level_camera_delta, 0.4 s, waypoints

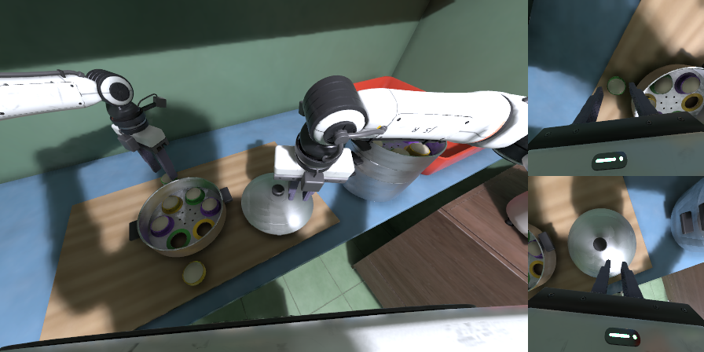R 85 365 246, 1 98 20, 100 0 -7, 24. L -318 420 372, 0 100 0, 90 0 -44, 62. Base. Head -4 50. Camera 489, 0 77 64, 100 0 0

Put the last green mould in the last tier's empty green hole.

R500500500 L500528500500500500494 B500500500
